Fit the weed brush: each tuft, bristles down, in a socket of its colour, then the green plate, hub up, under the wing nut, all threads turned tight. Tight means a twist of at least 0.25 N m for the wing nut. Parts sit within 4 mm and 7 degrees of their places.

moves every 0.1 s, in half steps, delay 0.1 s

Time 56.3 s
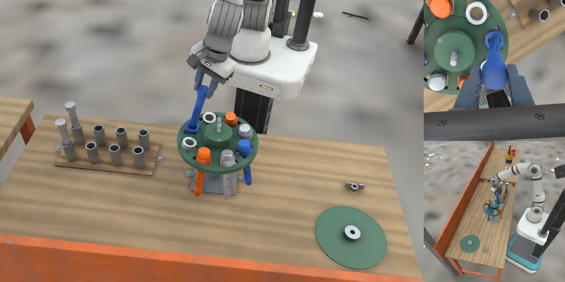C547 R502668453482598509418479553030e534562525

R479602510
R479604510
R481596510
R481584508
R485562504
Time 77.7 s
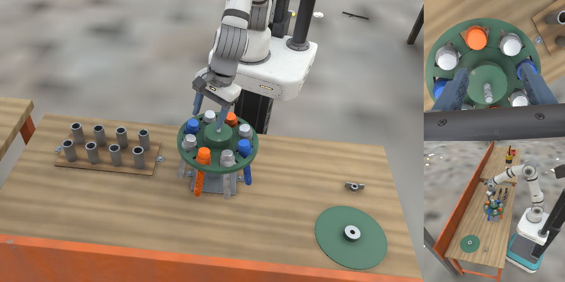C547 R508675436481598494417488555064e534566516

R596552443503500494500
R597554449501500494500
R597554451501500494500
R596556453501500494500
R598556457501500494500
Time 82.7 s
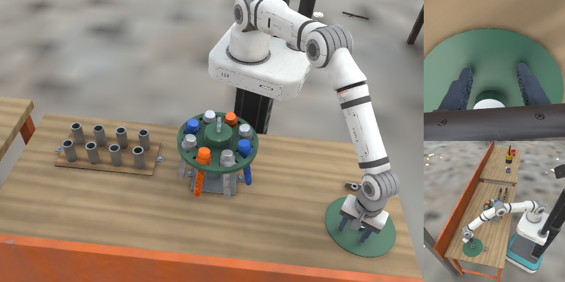C547 R614743396500600500416500554058e582633467

R509496509
R520498521
R532500534
R541504541
R538508537
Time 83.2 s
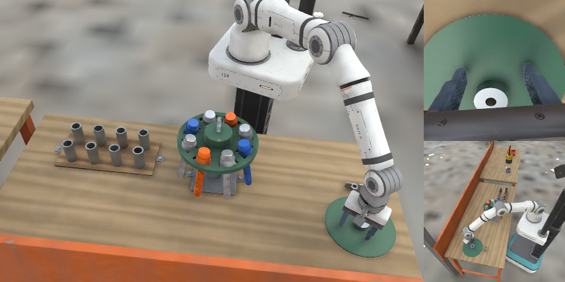C547 R618743400500600500416500555068e584630469

R527510527
R512506516
hold
hold
R500500500500500500463
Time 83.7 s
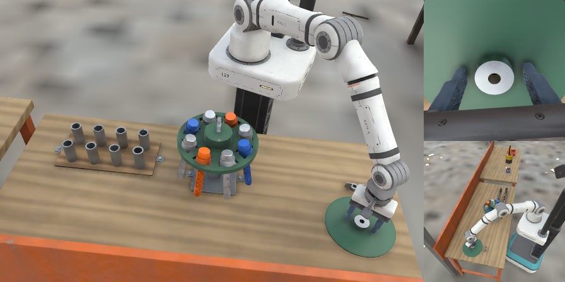C547 R624744406500600500416500555068e588629471

hold
hold
hold
R500500500
hold
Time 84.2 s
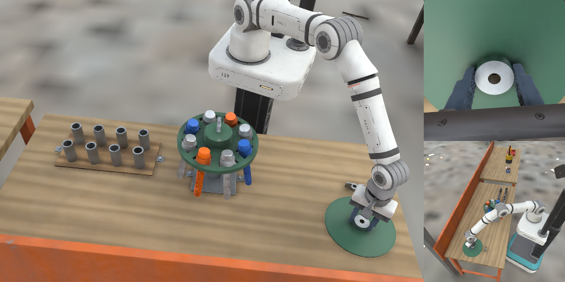C547 R624744406500600500416500555044e588629471

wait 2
R500484500
R500462500
R496422500500498500500
R489392505500496500500
R479374508500492500500
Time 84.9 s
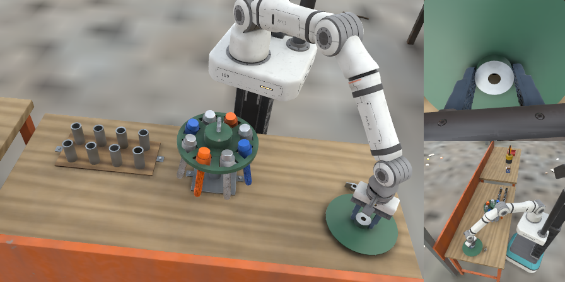C547 R623739406500600500416500554044e587625473

R464376514500490500500
R445386520500484500500
R428400528500478500500
R416418532500474500500
R407430535500472500500
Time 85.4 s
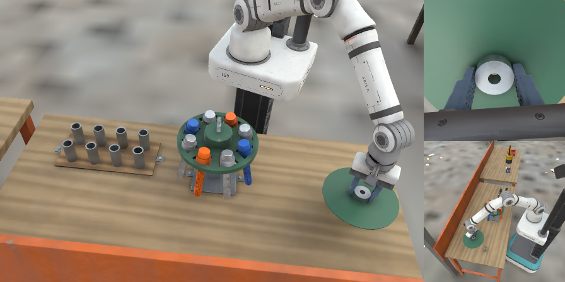C547 R613711410500600500410500544044e579602481

R401440538500470500500
R398444540500468500500
R396446540500468500500
R396446540500468500500
R394448540502468500500
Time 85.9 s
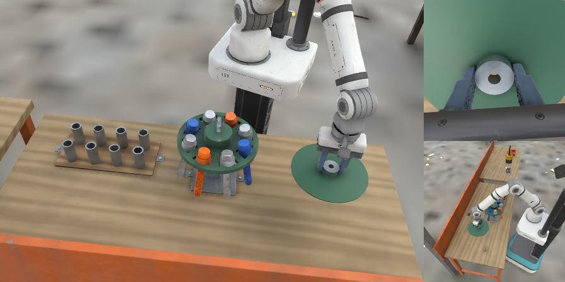C547 R589697419500600500402500518044e564584491

R396448540502466500500
R397448538500468500500
R397446538500468500500
R396446540500468502500
R396448540500468502500
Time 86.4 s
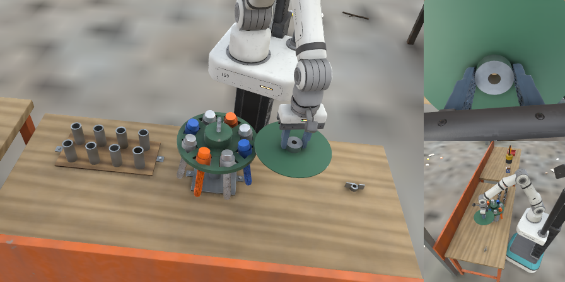C547 R562685429501600500401501489044e551572504

R397448538500468500500
R397446538500468500500
R397446538500468500500
R396450540500468500500
R399456538500468500500
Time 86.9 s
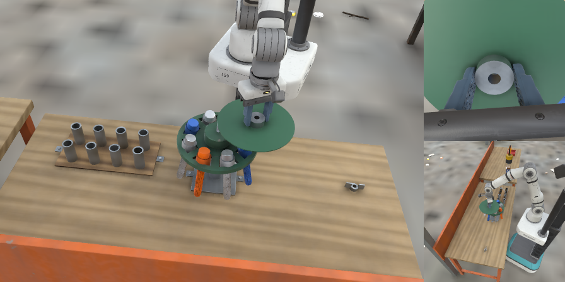C547 R534672439501600500409501458044e539564520

R403470535500470502500
R426502527500476502500
R451532518500484500500
R477546507
R492540503
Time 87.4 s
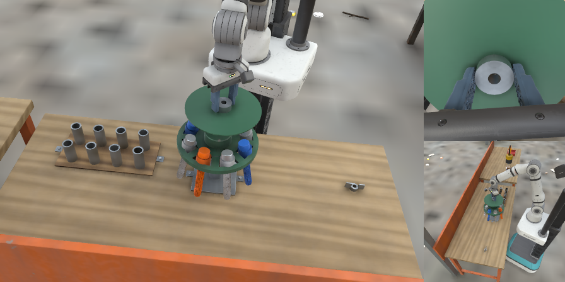C547 R516672446500600500419500441044e535563523

R498518502
R500502502
hold
hold
R502496500
R502498500
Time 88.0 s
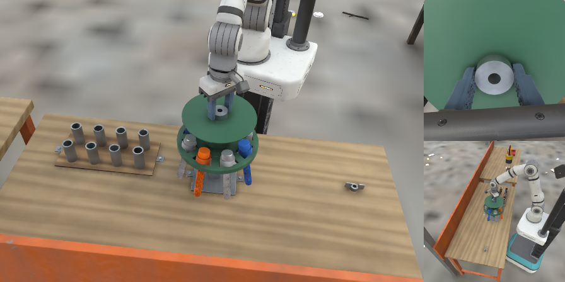C547 R515678447500600500420500440044e533564520

R502502502
R500504502
R500506502
R500506500
R500506500
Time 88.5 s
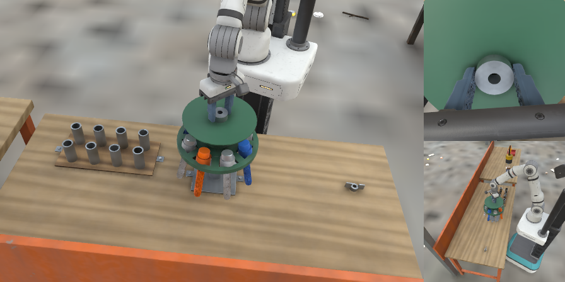C547 R515680447500600500420500440044e533565519

R500504502
R500504502
R500504502
R502506500
R502506500
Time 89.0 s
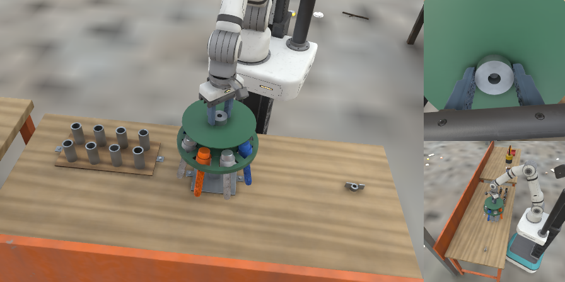C547 R515683447500600500420500440044e533565517

R500506502
R500506502
R500506502
R502504500
R500504500
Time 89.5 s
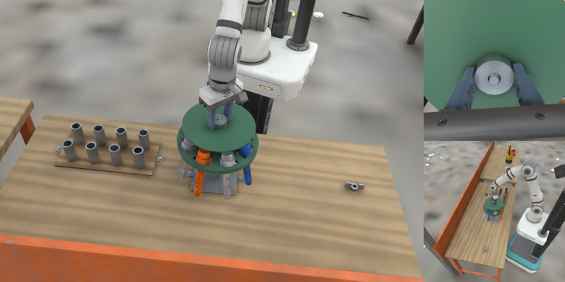C547 R515687447500600500420500440044e532566515

R500504502
R500506502
R500506502
R500506500
R500506500
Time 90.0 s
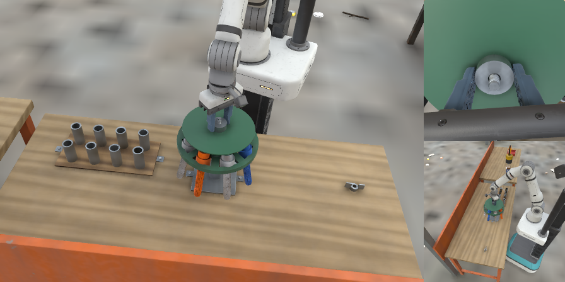C547 R515690447500600500420500440044e532567513

R502504500
R502504502
R500504502
hold
hold
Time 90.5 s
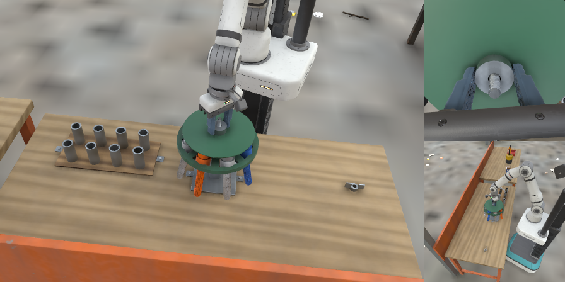C547 R515692447500600500420500440044e531568512

R500494500500500500500
hold
hold
hold
R500500500500500500514
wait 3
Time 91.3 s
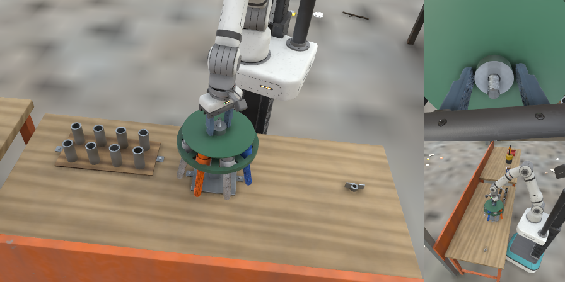C547 R515692446500600500420500440055e531568512

hold
R500490502
R502474502500500500486
R510446497500496500500
R526424489500492500500
